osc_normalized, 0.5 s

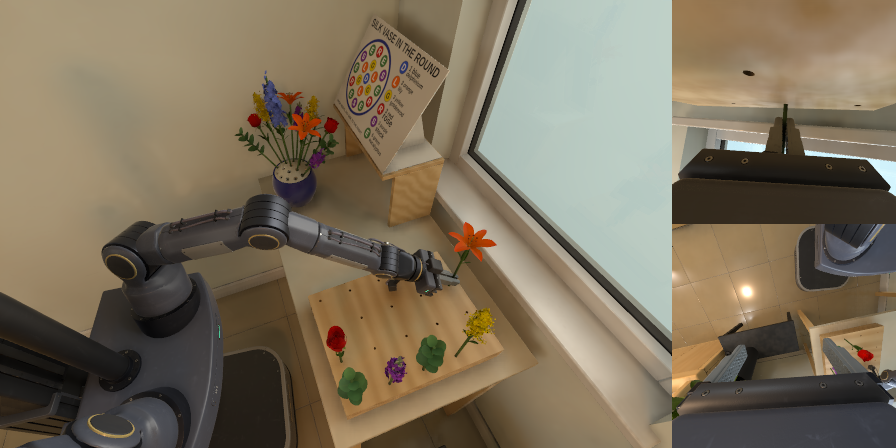R 282 -377 409, 0 0 -100, 0 100 0, 110. L 812 59 31, 85 -16 -50, 18 98 0, 5. Base. Camera 458 -298 806, 8 63 -77, 98 -20 -6

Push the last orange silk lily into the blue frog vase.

[0.000, 0.000, 0.000, 0.000, 0.000, 0.000, -1.00, -0.002, -0.001, 0.292, 0.000, 0.000, 0.000, 1.00, 0.000, 0.000, 0.000]
